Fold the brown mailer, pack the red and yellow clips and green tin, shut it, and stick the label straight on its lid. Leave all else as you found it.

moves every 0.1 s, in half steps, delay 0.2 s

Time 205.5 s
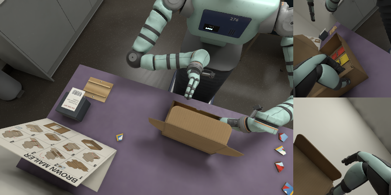C566 R536655319465539415483408465081t513491604i517585606m504588605e482669379 L580700301500600499598500478006t513472604i518455606m504452605e663675329

R410524479518484451500t500503499i500488500m500488500e424436578 L499464502t500502500i500498500m500498500
R415528476520482447500t500501498i500487500m500488500e431424580 L502442501t500503500i500497500m500496500
R418530475520480446500t500506499i500488500m500488500 L501430503t500508499i500487499m500491500
R423526479521480444500t500511500i500495500m500493500 L503426499504496501500t500507500
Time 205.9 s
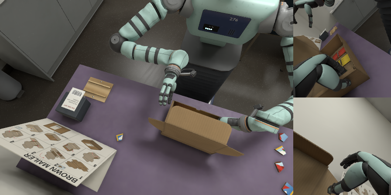C566 R513660314491556417456423453053t513505605i517569605m504571605e460653400 L580695301500600499598500478011t513475604i518453606m504449605e663671327

R439518494519480443500t500511500i500496500m500495500 L511446487516480509500t500504500
R457508509515482442500t500501500i500499500m500499500 L519468475527462520500e521508513
R473500518515482442500t500505499i500493499m500496499 L523478468532454523500
R482498522515482444500t500503500i500499500m500498500 L526480466534452524500
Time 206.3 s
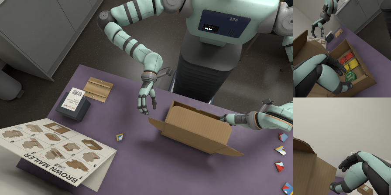C566 R500666311525563426439451438036t513513605i517561605m504562605e454642413 L580683300497600504599504485027t513481604i518442605m504442605e665665324

R484498518513482443500t500505500 L525480468532452523500
R484498505511480442500t500504500i500499500m500499500 L523480470532454523500
R484502467496480450500t501511498i500494499m500496499 L523480470532454523500
R485504436481482462500t500501500i500501500m499500500 L523482470532452523500
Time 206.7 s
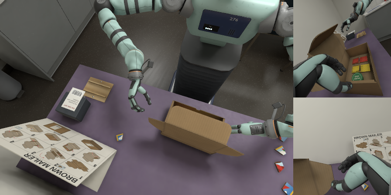C566 R495666315564548440435492425029t513518604i517559605m504560605e452634425 L585677292471592526593521529028t513481604i518440605m504441605e673669330

R492504453486490479500m500501500 L523482470532452523500
R499500485m500502501 L522482472532454523500e518520527
L523480476532454525500
L525478477532452525500
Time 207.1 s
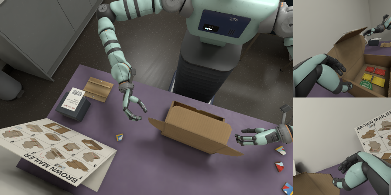C566 R493667306579526445442501418025t513521604i517558605m503559605e453643419 L589673285444577532571524566028t513481604i518440605m504441605e679672336

L523480476532452523500
L519482475532454523500
L516482472532454523500
L507484466530458525500
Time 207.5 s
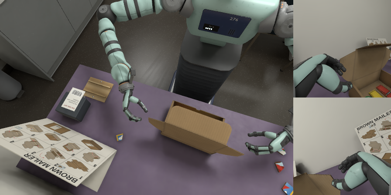C566 R493666306579526444442500418027t513519604i517559605m504560605e453643419 L593669280424559526542516589028t513481604i518440605m504441605e683673340

L483494450522482530500
L461502439513504536500e420542469
L470502458504506525500e435532479
L487500487499502508500
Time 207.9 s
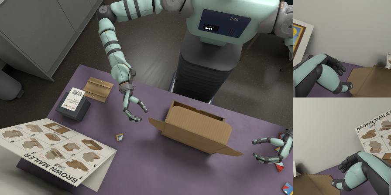C566 R493666306579527444442500418027t513519604i517559605m504560605e453643419 L593666270408537515516500599028t513481604i518440605m504441605e682675341

L499496502499500502500
hold
hold
L499498502
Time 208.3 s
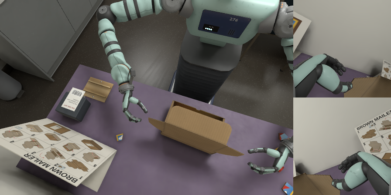C566 R493666306579527444442501418027t513519604i517559605m504560605e453643419 L589666265405526519519499598028t513481604i518440605m504441605e674679338

R514498496t500505500i500496500m500495500 L487498506t500495500i500504500m500504500
R538498487498498499500 L465498518
R552498482t500505500m500494500 L452498524t500495500i500504500m500504500
R555496480t500504500i500496500m500494500 L449498525t500496500i500504500m500504500
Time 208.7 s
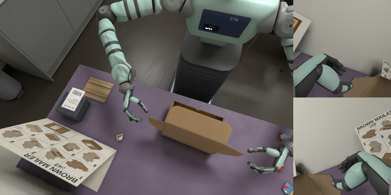C566 R494666305579527444442501418026t513520604i517559605m504559606e453644419 L588666265405526519519499598027t513480604i518441605m504441605e673679338

R543496485t500504500i500496500m500494500 L460496520t500496500i500504500m500504500
R521498494t500504500m500494499 Lt500496500i500504500m500504500
Rt500504500i500496500m500494499 L498496506t500496500i500504500m500504500
Rt500504500i500496500m500494500 L501496504499502502500t500496500i500504500m500504500
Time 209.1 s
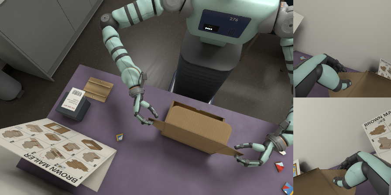C566 R505666301579526445443500418014t513526604i517554605m504551606e455649412 L577666270405526519519500598016t513475604i518446605m504447605e670681337

Rt500504500i500496500m500501500 Lt500496500i500504500m500504500
Rt500505500i500496500m500502500 Lt500496500i500505500m500504500
Rt500505500i500496500 Lt500496500i500505500m500505500
Rt500505500i500496500 Lt500496500i500505500m500505500
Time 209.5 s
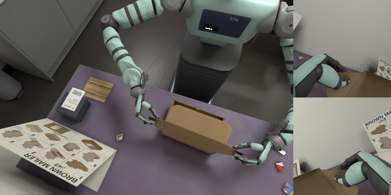C566 R505666301579526445443500418004t513531605i517549605m504547605e455650412 L577666270405526519520500598005t513470604i518451605m504452605e669681337

R506498508500508500500t500499500i500495500 L503498509501490498500i500505500m500499500
R513498519500524500500t500505498i500497499m500498499 L505500523501476498500t500492497i499504498m500502498e504524525
R519496525498536499500t501512495i500492496m500496498e527592513 L504498533498466499500t501484493i499509495m500505497e487548540
R523496525498538499500t502521491i499489494m500493497e542616506 L501498534497464501500t502479490i498512493m500508496
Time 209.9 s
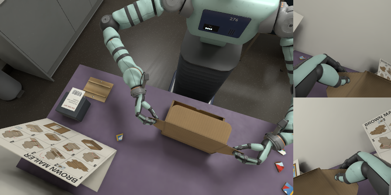C566 R506667301578526443441500419002t513533605i517546606m504549605e455651412 L577666271405526516517500599001t513468605i518455606m504454606e670681338

R525498521500538500500t503521491i499487494m500493497e559616494 L496498532499462502500t502481491
R528500518500538500500i499487494e577618483 L492498531500462500500i499514493m501510495
R531498515498538499500t504517492i499486493m501491496e599618474 L489498532500462500500t503484493
R537498510498538499500i498485493e621612466 L483500532502462501500i502516493m501511495
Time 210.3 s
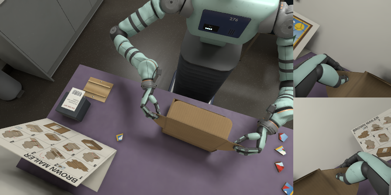C566 R509667306556526422419500442000t512537603i518546605m503549605e468678414 L578666277404526486486501599000t511463603i514454605m503452606e661697351

R540498505498538499500t504516492i498485494m501491496e637598461 L477500530502462501500t504483492i503515494m500509496
R540500501498538499500e647580463 L474500527499464502500e418524538
R537502497501538498500e637554463 L473498525500464500500m501505498e441510520
R540502492501538498500 L469496523500464500500e447502508
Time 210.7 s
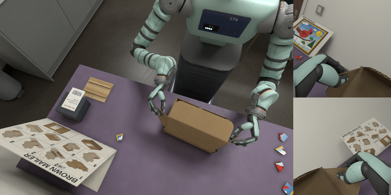C566 R514666308534526410407499464000t511539602i513548605m504550606e487696409 L576667282411527462461500592000t514465604i520455605m503455605e646704360

R539500490500536500500 L466498520500464500500t497480490i492516492e448498499
R534500488500536500500 L466498518498466499500e439496505
R527500488501528498500t502518491m500493497 L470496513498474499500e446496510
R519500494 Le472496503
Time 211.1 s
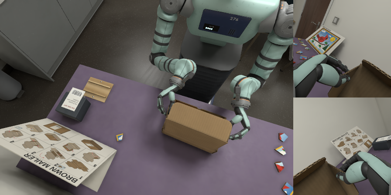C566 R520667308503526403400499497000t513538603i514549606m504549605e517703399 L572667285429526435432500574000t516465604i521454606m504454605e630705363

L485498506t500482491i498517492m500508496
hold
hold
Li496519492
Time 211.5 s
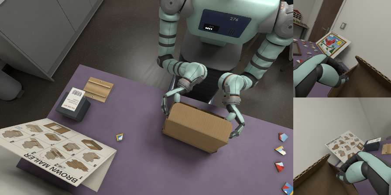C566 R522667307493526404400499507000t513538603i514550606m503550605e522703398 L570667286436526428425501567000t514464603i519452606m504452606e627705364

R511502499498496499500 L491500508
R516510516496496499500t501518491 L501508522497508503500
R521518532492496499500 L511518537494512504500
R523524539492496499500 L513526544496512507500t501483492i500518493m501510496
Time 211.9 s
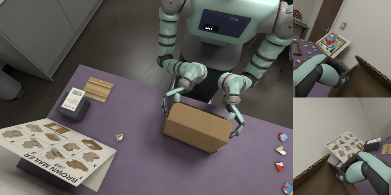C566 R522667307492525404400499508000t513538603i514550606m503550605e522703398 L570667286436526428425500567000t514464603i517451606m503451606e627705365

R521530539492496499500 L511532542496508507500e554514533
R520536536492494499500 L508536539496508505500
R519538532492494499500 L508538534496508505500
R518542529492494499500e479508546 L509542530496508505500
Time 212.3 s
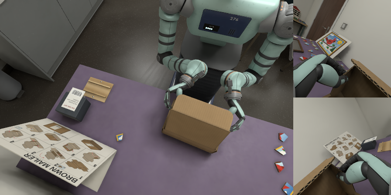C566 R526672317493518402400499507000t511538603i514550606m503550606e520708410 L575673295431518430428501570000t512464603i516451606m504451606e641709374

R514544528492492497500e482506549 L508546528496508505500
R511546523494490498500e501510559 L508548521496508507500e545500536
R508548520494490500500e518510567 L507548517496510505500e537500542
R506544515494490500500e522506562 L506544515497512503500e529498539
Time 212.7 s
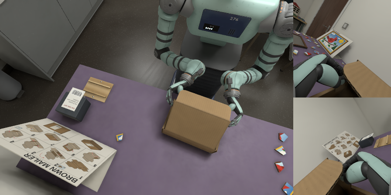C566 R528680323496512401400499504000t511538603i514550606m503550606e517709419 L578681301429512431431501572000t511465603i516452606m504452606e649710380

R503536511496490499500e519504551 L503536509497512503500e521498532
R502520507498492499500e511502531 L501522504e511498518
R504506501 Lt505480491i501515493m500508496
hold
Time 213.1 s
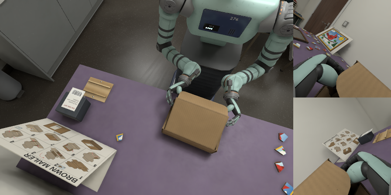C566 R529689327502507400400499498000t510537603i514549606m503550606e522711433 L580690304424507435435501576000t510466604i516453606m504452606e655710390

Li499516492
Li495518491m500507497
Rt503518492i502485494m501494498 Lt501481492i494518491m500506498
Rt501508497i501494498m500497499 Lt501491497i499508497m500503499
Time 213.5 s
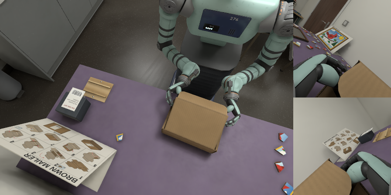C566 R529690327502506400400499498000t510537603i514549606m503550606e522711433 L580691304424507436435501576000t514466604i522454605m504453606e656710390

R504498501501496498500t500499500i500501500m500501500 L497496503t501500500i505500500m501500500e494502506
Rt500499500i499501500 L497496503t502501500i504499500m500499500e489502513
Rt500498500i499501500m500502500 L497496503t501502500i502499500m500498500e492502512
R500498513500484500500t500498500i499501500m500502500 L505496510500516500500t500502500i502498500m500497500e523494508
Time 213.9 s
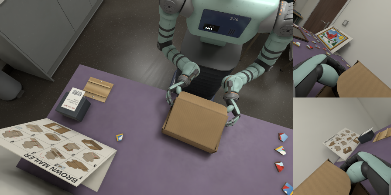C566 R529690327502506400400499497002t510536604i515550606m503550606e522711433 L580691304424507436436500577002t513467604i520453605m504453606e655710391

R499500527500466500500t500496500i499503500m500504500e446490549 L520496517500536500500t500504500i501497500m500496500e569484502
R490500537502456501500t501489500i501508498m500509499e432482570 L534496518501546498500t499510500i499491499m500490499e608468479
R480500540506454502500t502481500i502512498m500513499e415470571 L545494511502550494500t499516500i497486499m500486499e639442443
R466496533511450506500t502476499i502515499m500513499e393454557 L550482496503552484500t499522499i496483500m500485500e656402400
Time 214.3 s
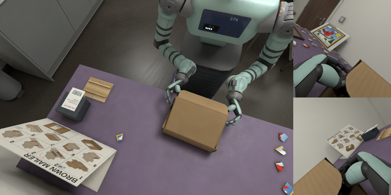C566 R529690330520507402402500480009t510532604i514553606m503554606e512709443 L582690307413507451451500587010t514471605i523449606m504449606e668706391

R453492522518448510500t502477500i502516500m500517500e368434536 L548466482504550476500t500521499i498482500m500483500e649358370
R457482496522450516500t501480500i502517500m500518500e353416485 L527438475502546469500t500515500i497485500m500486500e616318349
R470472465526454523500t500483500i502518500m500520500 L502408475498540461500t500507500i498491500e571286344
R475470448528456528500t500485499m500515500 L484396478496534456500
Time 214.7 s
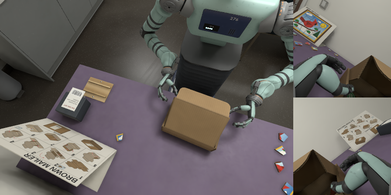C566 R523690336554519418417499445052t513507604i516571605m503571605e484695449 L592686306403521487487502599051t513494604i520430606m504430606e698677364

R474470445530456529500 L476396484492530453500
R476470446530456529500i500505499 L462400494490522453500e466350423
R478468446528458528500 L445408507490516453500e444416427
R482470448524456529500 L427436522491516451500e417460413
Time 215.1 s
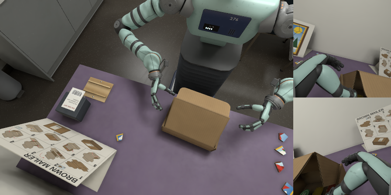C566 R518685325571547448441499419081t513490603i518586605m503589605e457661425 L588665302415551508513506599062t513498604i518424605m504424605e698635340

R486472447518454529500e498370411 L412464530494518449500e384476405
R490472446511452531500e514410418 L401480532494520449500
R498476449504450531500 L397488537494518449500
R505478453503448528500 L427490529495512465500
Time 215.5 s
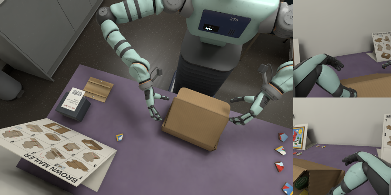C566 R515681316571566477467503406081t513489603i517590604m503590605e454638411 L574655306437577513525505597062t513498604i518424605m504424605e682629326

R508478456503446528500 L472492514497504484500
R515476456501446528500 L501494504499500497500
R519480456501448528500
R527490456497450527500
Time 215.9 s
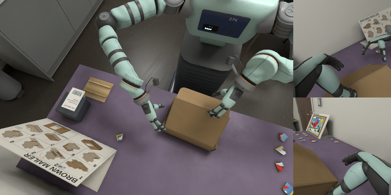C566 R514676304556583509511503401081t513489603i517590604m503590605e462634390 L559654311461591515535499594062t513498604i518424605m504424605e658623315

R533500458490450524500
R542510463482450522500
R551516468479450520500 L499496504
R556520470477452520500
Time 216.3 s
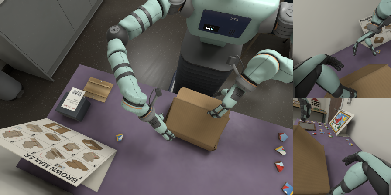C566 R518675295535591523544505410081t513489603i517590604m503590605e472635377 L560654311461591515535500594062t513498604i518424605m504424605e659623315

R558522471475452519500
R558524471475450519500
R556522470475450517500
R538514481481466513500
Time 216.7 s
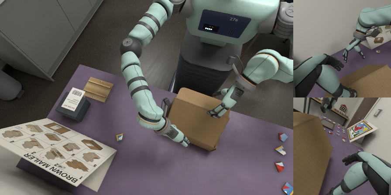C566 R531681287511598514578500438081t513489603i517590604m503590605e490640362 L559654311461591515534500594062t513498604i518424605m504424605e658623315

R516504495
hold
R498496506500500500500
hold
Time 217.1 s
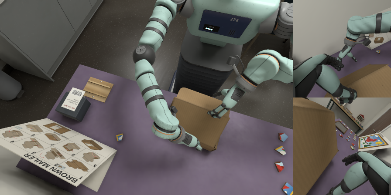C566 R538684282502600505589501455081t513489603i517590604m503590605e496641359 L560654311460591515535500594062t513498604i518424605m504424605e658623315

hold
R500516506 L497504508493500502500
R499542515498502499500 L492512516481502506500
R499552521e485528512 L491516522476502509500
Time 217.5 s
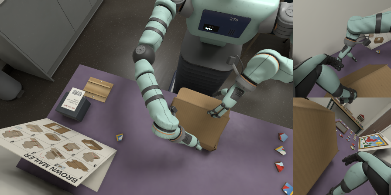C566 R538684282502600505589501455081t513489603i517590604m503590605e496641359 L559654311460591515535500594062t513498604i518424605m504424605e658623315

R499550521500502500500 L489514526476500509500
R502534520 L489516526476500509500
R506518519 L491518522476500509500
R504506514 L492522518480500508500
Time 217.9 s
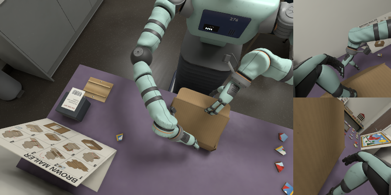C566 R538695286502600505589500454081t513489603i517590604m503590605e493647361 L557658315455589501535517592062t513498604i518424605m504424605e657627314

L496528513488500504500
R501498503 L499530508491500503500
L500524506485500506500
L502514507478500510500
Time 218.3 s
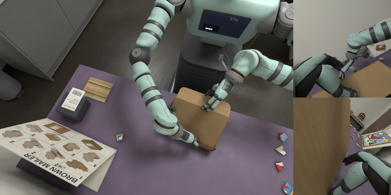C566 R538698288502600505589500454081t513489603i517590604m503590605e491648363 L556663318451586488534532589062t513498604i518424605m504424605e653635313

L503506509472500510500
L501504509469500511500
Rt500501500 L501504509468500513500e501534504
L502508507466500512500e500532506
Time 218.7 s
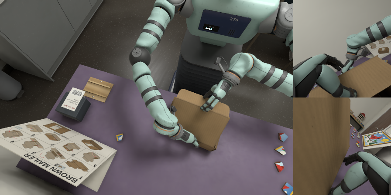C566 R538698288502600505589500454081t513489603i517590604m503590605e492649363 L556667318446580475531547582062t513498604i518424605m504424605e653644314

L501510504466500512500e499534508
L498516499475500511500e500524506
Rt500499500 L495526490488500504500t499500500
L489528482
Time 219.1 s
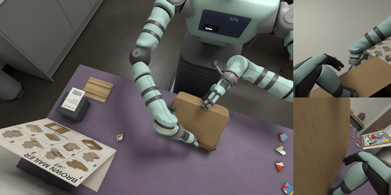C566 R538698288502600505589500454081t512490603i517590604m503590605e492649363 L556668319439566456526569568062t513498604i518424605m504424605e653652316

L487524477503500499500t498501500
L491514482505500497500
L498504493503500499500
hold
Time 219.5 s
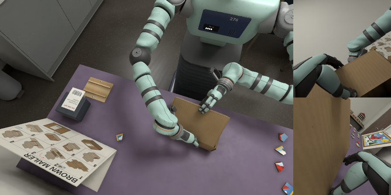C566 R538698288502600505589500454081t512489603i517590604m503590605e492649363 L554674315438563454525572565062t513498604i518424605m504424605e652654316

hold
L499502497512500496500
Rt501500500 L496504494527500490500e501472492
L496506494532500487500
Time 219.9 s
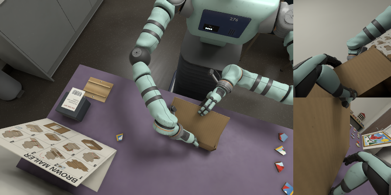C566 R538698288502600505589500454081t512489603i517590604m503590605e492649363 L554675314438564455525571566063t513499604i518424605m504424605e653653316

L498506493532500487500
Rt501500500 L498506493531500489500e501466492
L497506495529500489500t499499501
L497508495530500487500
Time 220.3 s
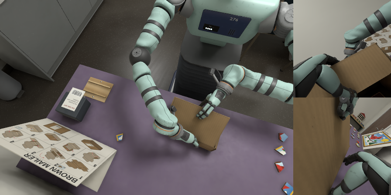C566 R538698288502600505589500454081t513489603i517590604m503590605e492649363 L553678313444578471530552580063t513499604i518424605m504424605e653648315

L497508495527500490500
R501496504 L503514505509500497500t500495500i500502500
L506522515493500502500t501491500i500504500m499504500
Rt501500500 L507528517e501526504
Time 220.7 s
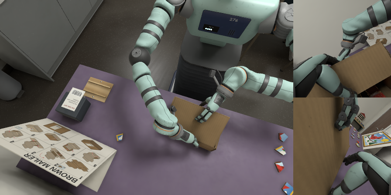C566 R538698288502600505589500454081t513489603i517590604m503590605e491649363 L553680312451586490534530589066t512501605i518423605m504421605e652641313

L507528517500500500500t501493500e501518504
Ri501499500 L504528518504500499500t500496500e499516504
L500526519509500497500e494514500
L489518522519500494500t500496500
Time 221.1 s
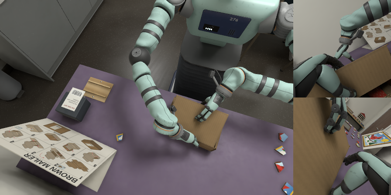C566 R538698288502600505589500454081t512490603i517590604m503590605e491649363 L554685315450586487534533588060t513497605i518426605m504421605e653646314

Rt502500500 L479510525527500490500
Ri501501500 L484508518529502489500t501497500i500499500m500505500
L495510509529502489500t501497500i500501500m500506500
L501508504527500490500t500499500
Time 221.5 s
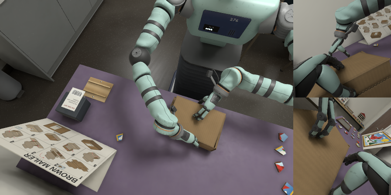C566 R538698288502600505589500454081t513489603i518588604m503590605e491649363 L552690319455589501535517592058t512494605i518427605m503421605e649646313

Rt501501500 L501506503524500491500t500501500i500498500m500502501
Ri499500500 L500506500515500494500t500505500i500496500m500500501
L500506500507500498500
Rt501501500 L499504502
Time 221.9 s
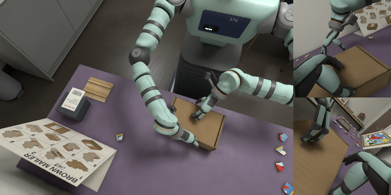C566 R538698288502600505589500454081t513490603i518589604m503590605e491649363 L552692320461591517536498593055t513493605i518428606m504424605e648643313

Rt501502500 Lm499498501
hold
Rt501502500
Rt501503501
Lm499498501
hold
Lm498497502
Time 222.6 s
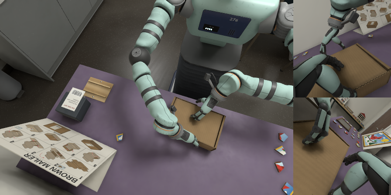C566 R538698288502600505589500454081t513492603i517589604m503590605e491649363 L552692320462590519535496593061t513498605i518424606m504424605e648643313

Rt501501500
hold
hold
Lm498496501
hold
hold
hold
hold
Rt502500500 Lm499495500
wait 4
